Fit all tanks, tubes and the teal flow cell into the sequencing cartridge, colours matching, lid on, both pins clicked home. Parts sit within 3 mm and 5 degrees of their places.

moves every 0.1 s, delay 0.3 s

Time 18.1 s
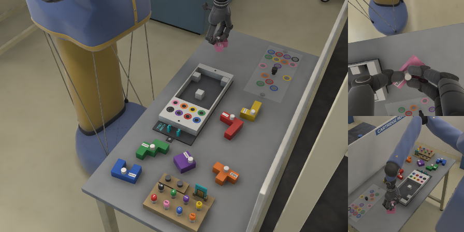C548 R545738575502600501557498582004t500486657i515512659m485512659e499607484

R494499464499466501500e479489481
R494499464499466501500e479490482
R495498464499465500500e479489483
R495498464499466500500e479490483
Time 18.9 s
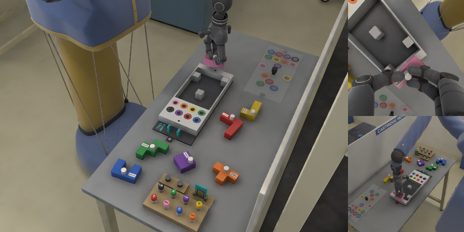C548 R540738543500600501460499591004t500486657i515512659m485512659e480597468

R495498464500465501500e480491488
R494498465500466501500e481491489
R494499465500467501500e482491491
R494500467500468501500e483492492
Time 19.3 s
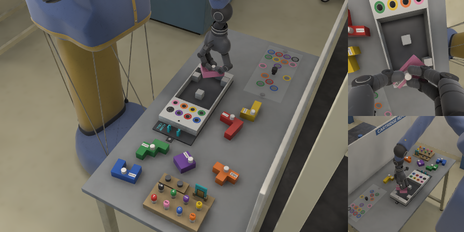C548 R538738527499600500419499559004t500486657i515512659m485512659e471592463

R495501470500470501500e486495493
R496502473500473500500e488504488
R497505477500477500500e489516481
R497508484500484500500e494517485
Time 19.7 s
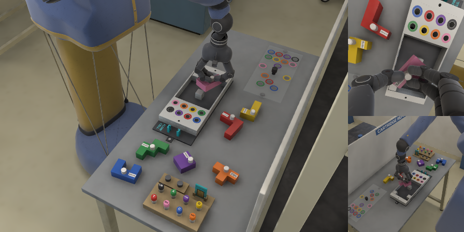C548 R536739511497600500401497514004t500486657i515512659m485512659e464589460

R498510492500492500500
R499508499499497500500
hold
R500499502
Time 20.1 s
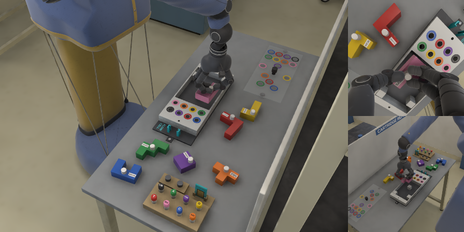C548 R534742502497600500401497485004t500486657i515512659m485512659e461594454

hold
hold
hold
hold
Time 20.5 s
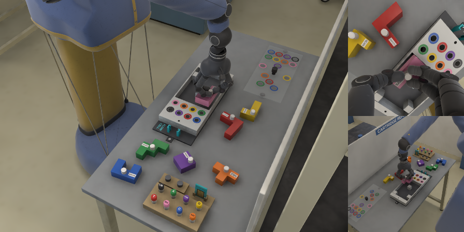C548 R534744502497600499401497484004t500486657i515512659m485512659e462594454

hold
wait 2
R500498502
hold
hold
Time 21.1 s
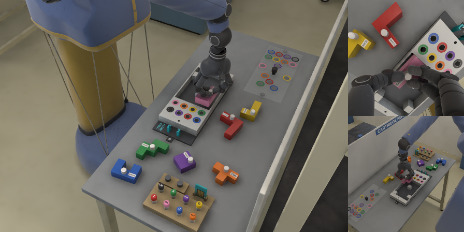C548 R534744502497600499401497484004t500486657i515512659m485512659e462594454

hold
R501502501499499501500
R502505501499499502500
R502507501499499502500
R501507500499499501500
R500507500
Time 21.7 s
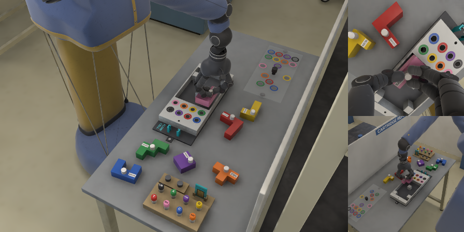C548 R535745502496600499402496483004t500486657i515512659m485512659e464595455

R500506501
R500503502
R500500502
hold
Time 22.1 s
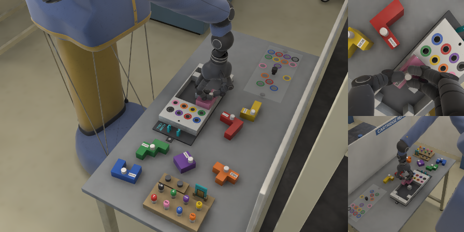C548 R535749501495600498402494482004t500486657i515512659m485512659e466597455

hold
R500506501e502515493
R500512501e503527488
R500514500e503525489
R500509500
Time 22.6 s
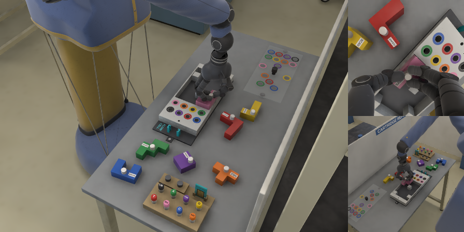C548 R535749501495600498402495482004t500486657i515512659m485512659e466599454

R500504501
hold
hold
Rt500503499i500497499m500497499
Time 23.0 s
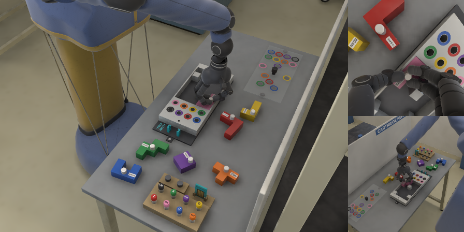C548 R535755501495600498402495482003t500486657i515512659m485512659e467606451

Rt500500499i500499500m500499500
Rt500498500i500501500m500501500
Rt500497500i500503500m500503500
Rt500496500i500504500m500504500
Rt500493501i500508500m500508500
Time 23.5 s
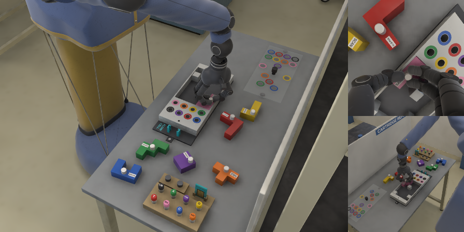C548 R535755501495600498402495482005t500485657i515513660m485512659e467606451

Rt500492502i500508500m500508500
Rt500492502
Rt500493503i500502501m500502501
Rt500494503
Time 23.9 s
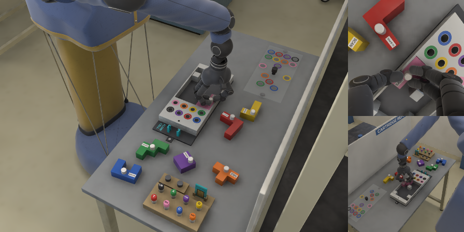C548 R535755501495600498402495482014t500481656i515518660m485517659e467606451

hold
Rt500496503i500499500
R499499502t500497503
hold
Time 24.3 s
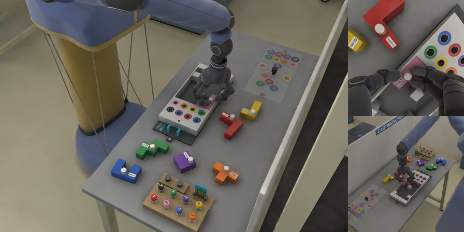C548 R535754501495600498402495482023t500476658i515522660m485521660e467606451

R500494501t500499503
R500484501
R495476497499504501500t500502500
R487474490499510500500t500504498
R477478480500517499500
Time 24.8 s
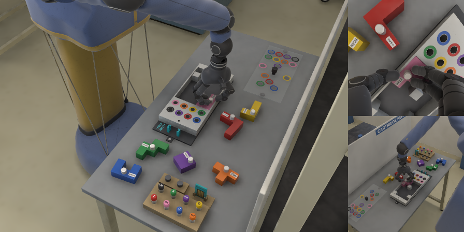C548 R535753501495600498402495482025t500473661i515521660m485521660e466604451

R468485469500525499500e453499473
R460493462500531499500e447503471
R457496458500534499500e441507470
R456497457500535499500e439510472
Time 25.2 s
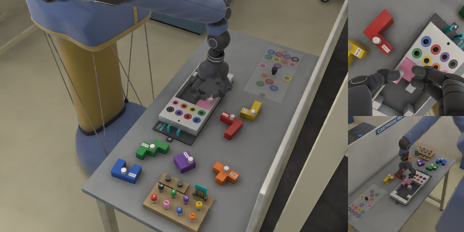C548 R528743494496600498400496501022t500477659i515521660m485521660e451600444

R455499457500536500500e437512474
R456499458500535500500e437514478
R456499458500535500500e436515481
R457499458500534500500e437515485
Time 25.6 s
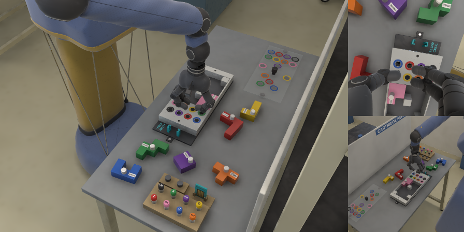C548 R512742478497600500410497544021t500477659i515521660m485521660e431602434

R459500460500533500500e442514490
R463503465500529501500e448524490
R470505472500524501500e454533489
R479508480500517501500e468528492
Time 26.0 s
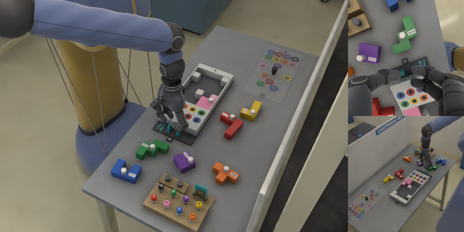C548 R493742459499600503445497583021t500477659i515521660m485521660e402607426

R488510489499509501500
R497508497499504500500
hold
hold
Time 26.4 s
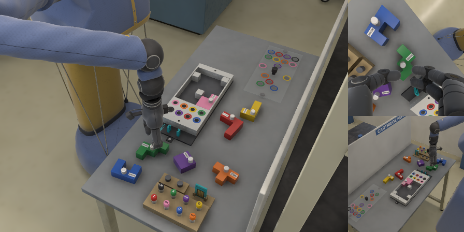C548 R479746445500600504480496598021t500477659i515521660m485521660e382619422

hold
hold
hold
hold
